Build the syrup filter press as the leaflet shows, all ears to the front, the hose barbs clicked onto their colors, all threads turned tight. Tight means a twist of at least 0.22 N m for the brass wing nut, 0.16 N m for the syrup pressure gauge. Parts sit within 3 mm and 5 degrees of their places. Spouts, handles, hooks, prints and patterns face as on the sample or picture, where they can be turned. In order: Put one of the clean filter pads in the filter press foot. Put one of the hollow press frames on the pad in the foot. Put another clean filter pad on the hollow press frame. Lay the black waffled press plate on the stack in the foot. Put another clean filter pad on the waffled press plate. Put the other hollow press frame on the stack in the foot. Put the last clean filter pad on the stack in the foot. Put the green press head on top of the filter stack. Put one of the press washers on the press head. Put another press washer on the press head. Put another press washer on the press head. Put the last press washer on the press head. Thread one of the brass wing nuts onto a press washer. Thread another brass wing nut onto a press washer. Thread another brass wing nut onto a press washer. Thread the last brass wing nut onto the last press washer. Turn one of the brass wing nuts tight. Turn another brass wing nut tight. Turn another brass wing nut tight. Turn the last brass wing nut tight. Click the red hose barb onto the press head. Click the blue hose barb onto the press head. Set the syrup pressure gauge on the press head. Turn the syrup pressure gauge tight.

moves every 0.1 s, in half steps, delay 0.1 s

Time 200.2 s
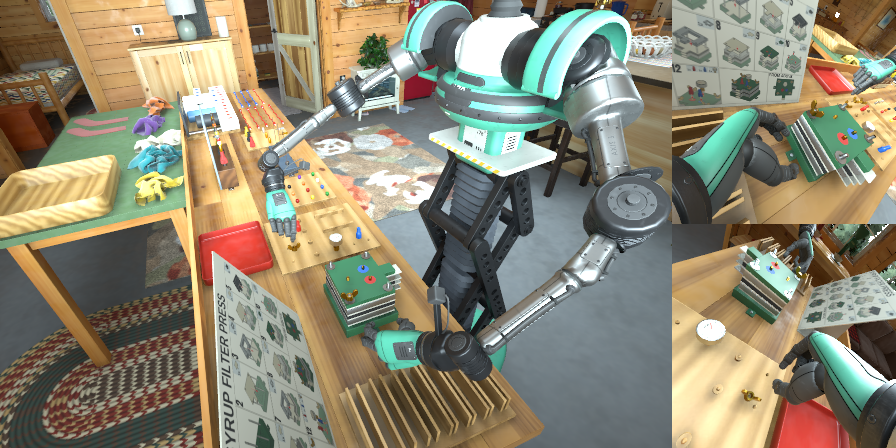C536 R460664463500600499535499406009t515530624i515564626m507544574r490540566l478539560e507586535 L523661373498556583597482515045t515483624i524423625m507423625r490460566l479460559e611587366

R483516533
hold
hold
R500498500
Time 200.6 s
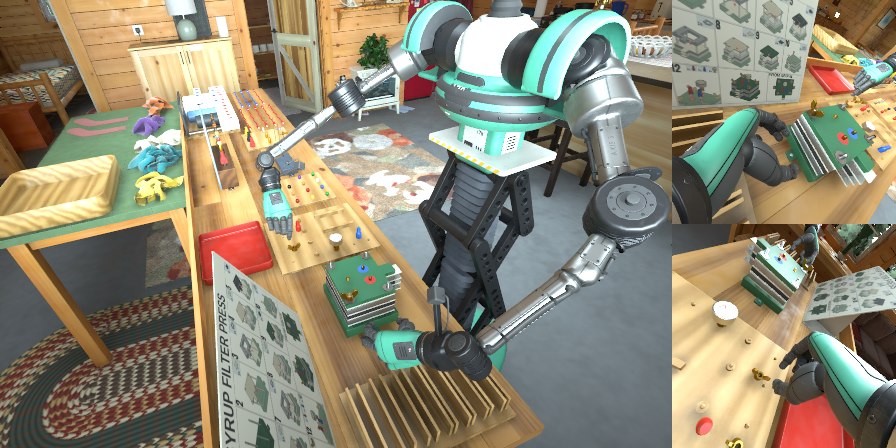C536 R458666467500600499536499407009t515530624i515564626m507544574r490540566l478539560e507587535 L523661373498556583597482515045t515483624i524423625m507423625r490460566l479460559e611587366

hold
hold
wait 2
R500520498502504500500
R500540498502506500500
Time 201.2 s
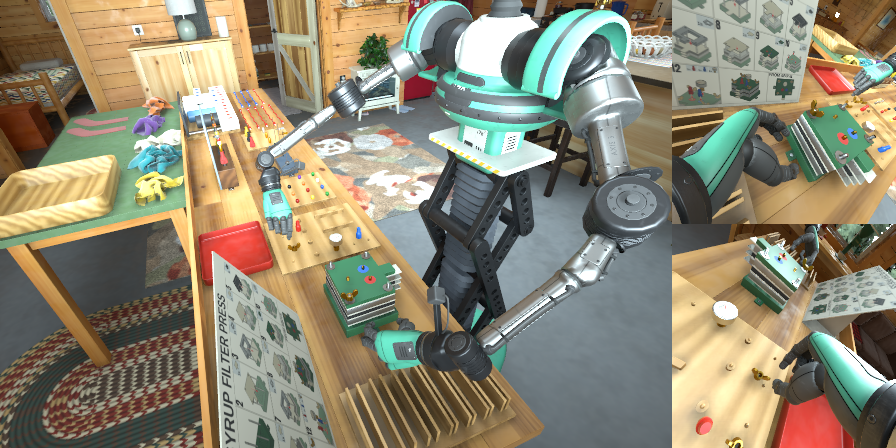C536 R457666467500600500535500407009t515530624i515564626m507544574r490540566l478539560e507587534 L523661373498556583597482515045t515483624i524423625m507423625r490460566l479460559e611587366

R500548498500506500500
R498544500
R498532500
R500520500
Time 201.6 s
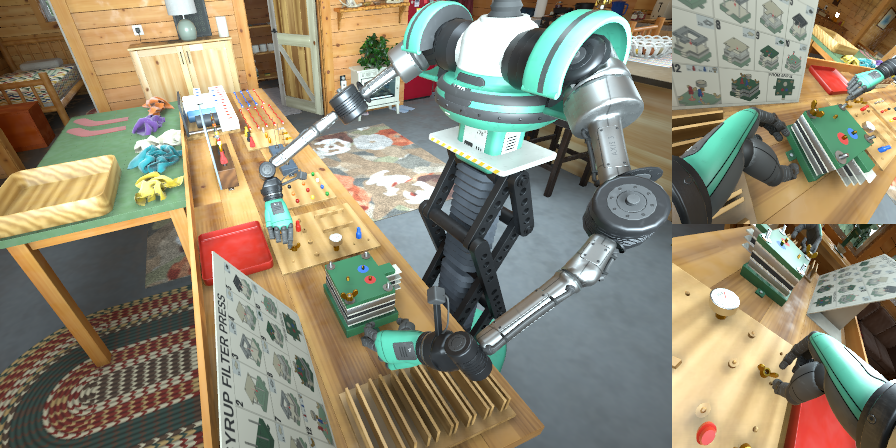C536 R457676467500600500532500405009t515530624i515564626m507544574r490540566l478539560e509590527 L523661373498556583597482515045t515483624i524423625m507423625r490460566l479460559e611587366

R500510500
hold
hold
R500498500
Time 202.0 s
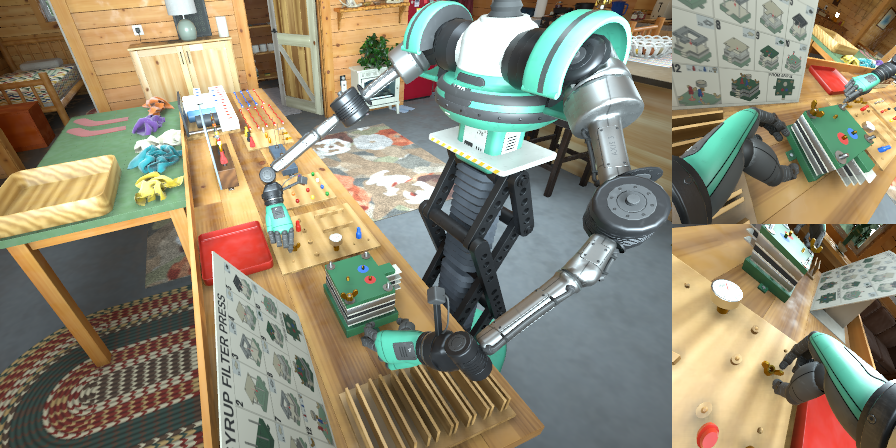C536 R457678467500600500532500405009t515530624i515564626m507544574r490540566l478539560e509590525 L523661373498556583597482515045t515483624i524423625m507423625r490460566l479460559e611587366

Rt500502501i500496500
Rt500504501i501494500
Rt500504500i501494500
Rt500506500i501494500
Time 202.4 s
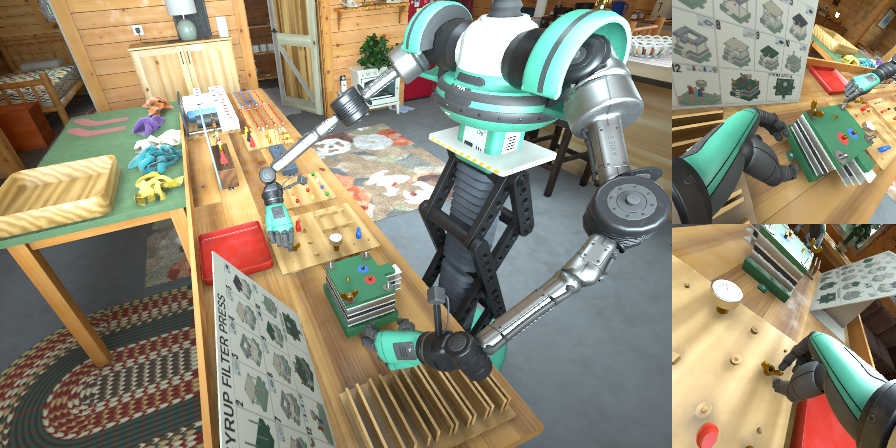C536 R457678467500600500532500405003t515533625i516558626m507544574r490540566l478539560e509590525 L523661373498556583597482515045t515483624i524423625m507423625r490460566l479460559e611587366

Rt500506500i501494500
Rt500505500i501494500
Rt500506499i500495499
Rt500504498i500495498
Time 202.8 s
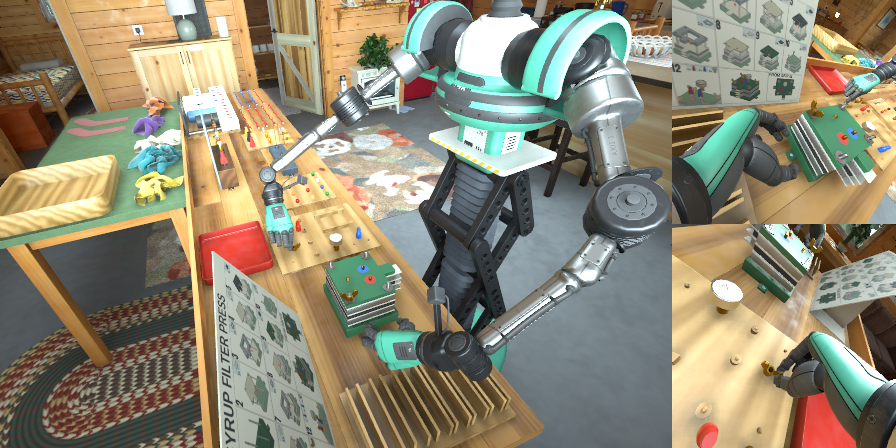C536 R457678467500600500532500405000t515537625i517553626m507544574r490540566l478539560e509590525 L523661373498556583597482515045t515483624i524423625m507423625r490460566l479460559e611587366

Rt501510497i501491497m500500499r500500498l501501498
Rt502515495i503487495m500500497r500500497
Rt502518494i502488495r500500497l501500497
R500496500m500500497r500500497l501500497
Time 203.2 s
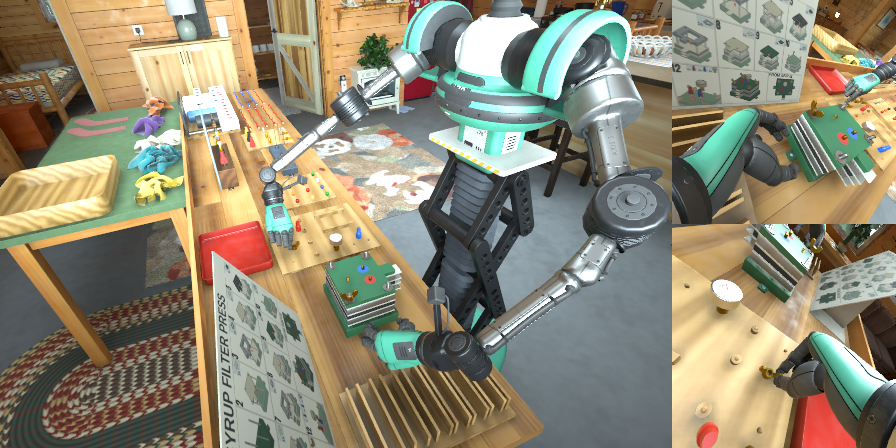C536 R457678467500600500532500405000t514537625i518550625m507544571r490540564l479539558e509590525 L523661373498556583597482515045t515483624i524423625m507423625r490460566l479460559e611587366

R500474500t503517494m500500497r500500497
R503448497i502490496m500500497r500500497l500500498
R512430489m500500497r500500497l500500498e489476560
R525424476500502498500
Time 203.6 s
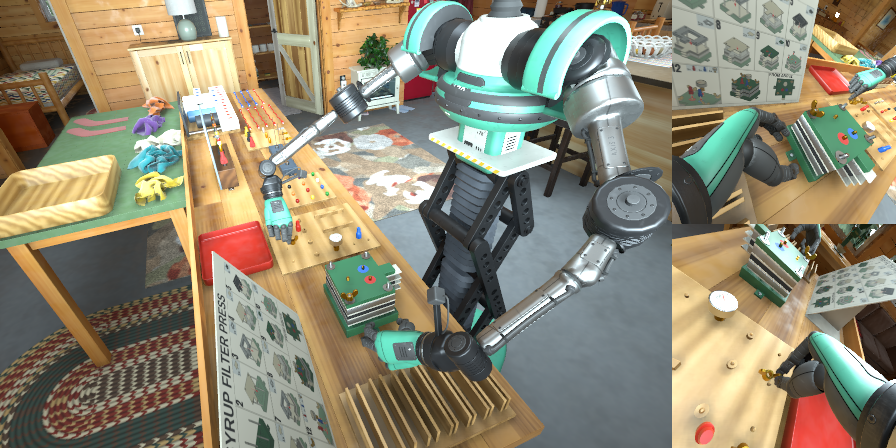C536 R458668465499600500532500405000t514537625i517550625m507544568r490540560l479539555e507588534 L523661373498556583597482515045t515483624i524423625m507423625r490460566l479460559e611587366

R549432452499506496500t504517494m500500497r500501497l500501498
R571444431497508497500
R580450419496508499500m500500497l500501498
R580452417496508499500
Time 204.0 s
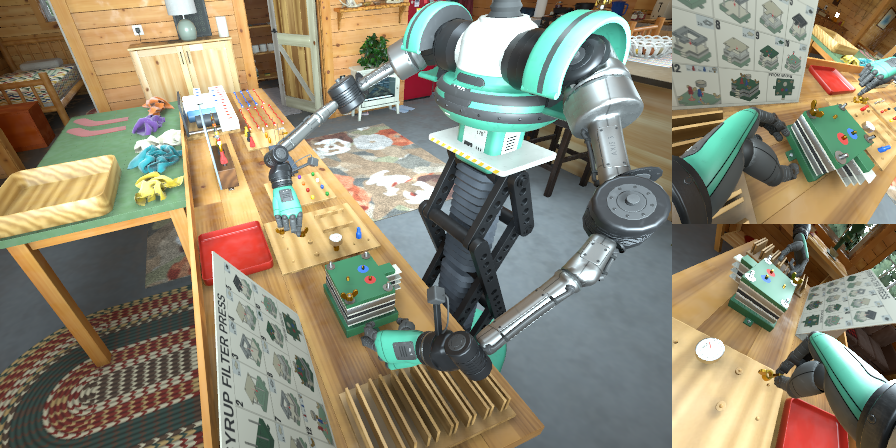C536 R471655452500600498527498404000t514537625i518550625m507544564r490541558l478540552e507585541 L523661373498556583597482515045t515483624i524423625m507423625r490460566l479460559e611587365

R580452417498508498500t504517494m500501498r500501499l500501499e492490490
R580456419497508497500e491492479
R578462417497508497500e493498469
R580472417498506498500t505517494r500501499e495502458
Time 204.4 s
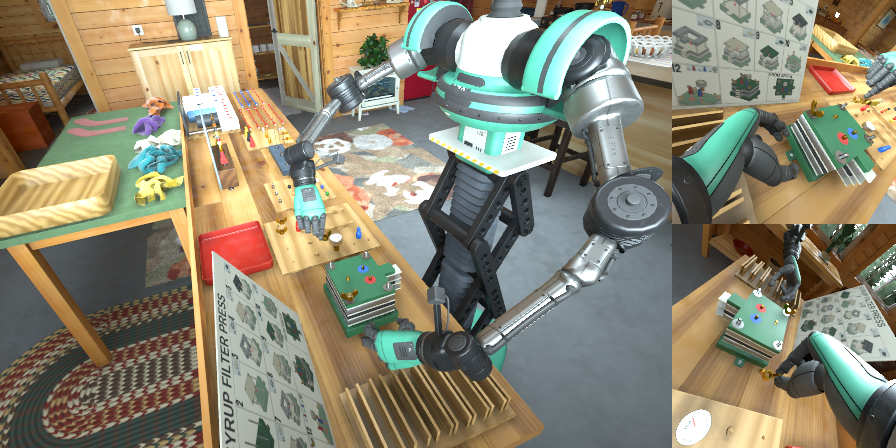C536 R489646434502600496521496402000t514537625i518550625m507545563r490541557l478541551e506584537 L523661373498556583597482515045t515483624i524423625m507423625r490460566l479460559e611587365

R580484417498504498500
R580494417498504498500
R578500417498504500500
R578502419498504500500
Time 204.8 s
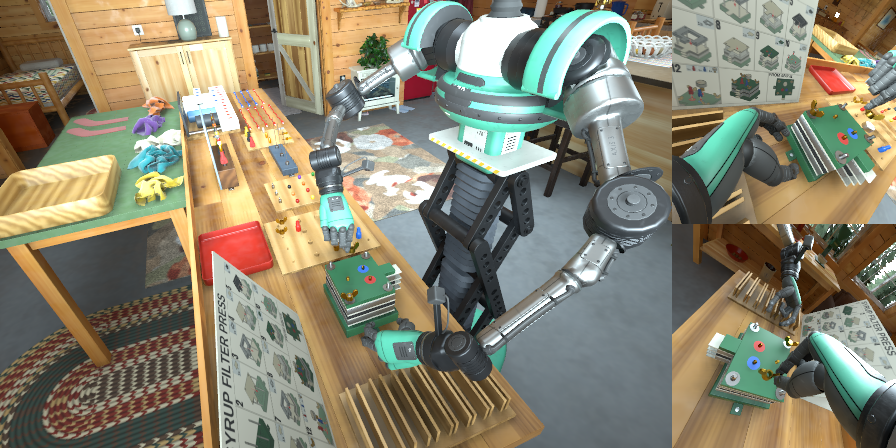C536 R506644416502600495519495402000t515537625i518550625m507545563r490542556l478541551e506587524 L523661373498556583597482515045t515483624i524423625m507423625r490460566l479460559e611587365

R575502422498504500500
R570504429498504500500
R552512448
R532520468
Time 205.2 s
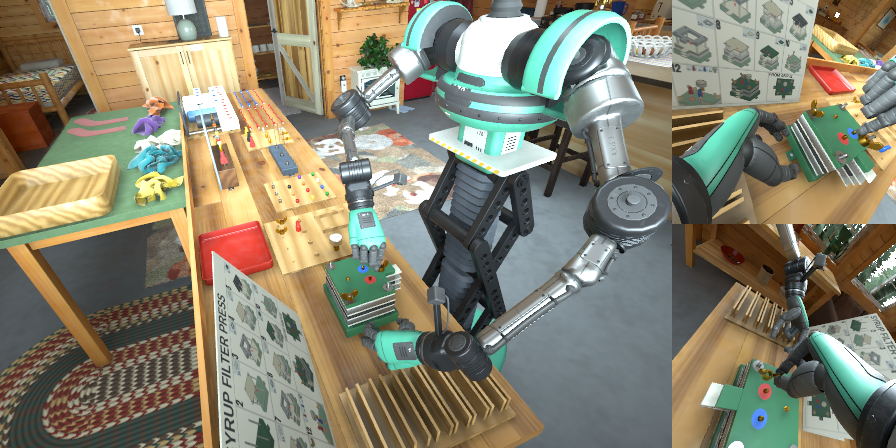C536 R521645400502600494516494401000t515537625i518550625m507545563r490542556l478541551e511590510 L523661373498556583597482515045t515483624i524423625m507423625r490460566l479460559e611587365

R513516487t505518493i501491496r499501500
R503506497
hold
hold
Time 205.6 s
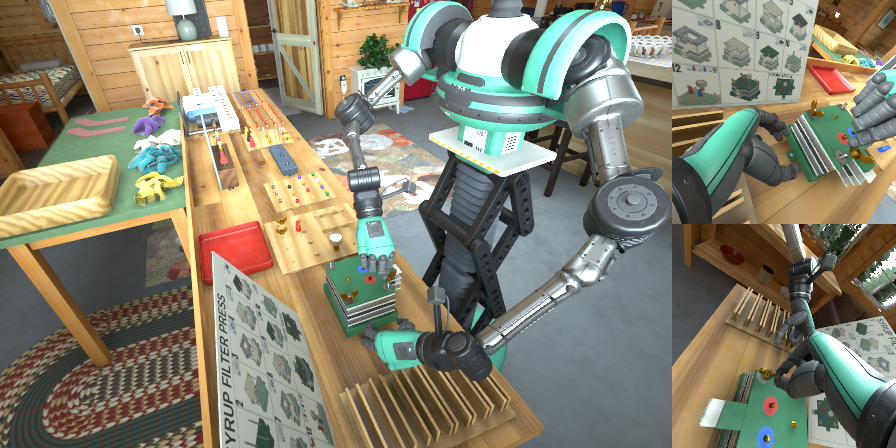C536 R523647399502600494516494402000t515537625i517550625m507545563r490543556l478541551e512591508 L523661373498556583597482515045t515483624i524423625m507423625r490460566l479460559e611587365

R500498500
hold
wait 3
R498500498504508499500
R497502497508514498500
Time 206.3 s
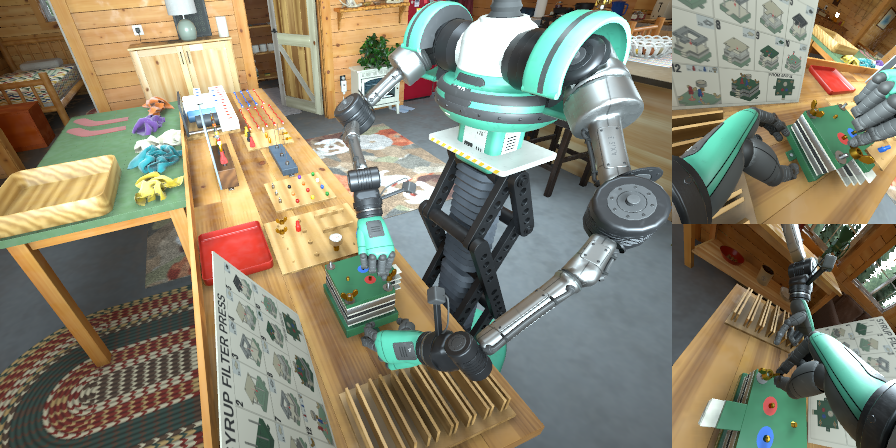C536 R522647399502600495514495401000t515537625i517550625m507545563r490543556l478541551e512591508 L523661373498556583597482515045t515483624i524423625m507423625r490460566l479460559e611587365

R499502494508516498500
R497502495506514499500
R497500497504510499500t506518494i501492497
hold
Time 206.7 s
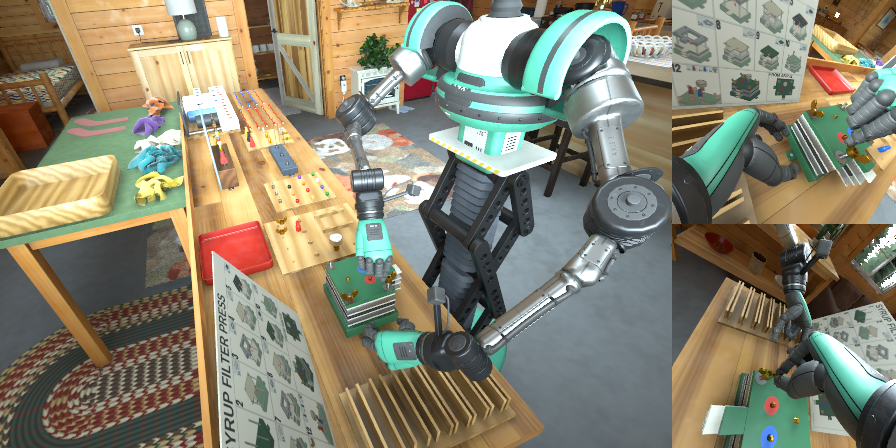C536 R522648398503600499504499400000t515537625i517550625m507545563r490543556l478541551e513591506 L523661373498556583597482515045t515483624i524423625m507423625r490460566l479460559e611587365

hold
hold
hold
hold
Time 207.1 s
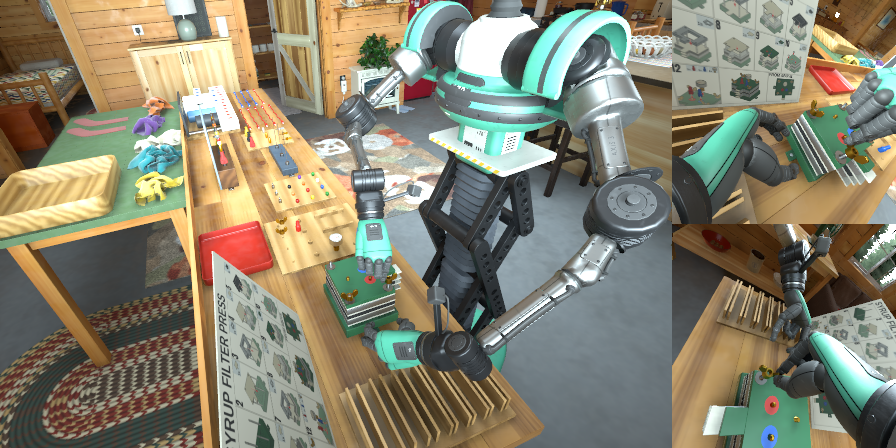C536 R522648398503600499503499400000t516537625i517550625m507545563r490543556l478541551e513591506 L523661373498556583597482515045t515483624i524423625m507423625r490460566l479460559e611587365

hold
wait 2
R502500502500490500500
R502500502500482500500
R500500502498480500500
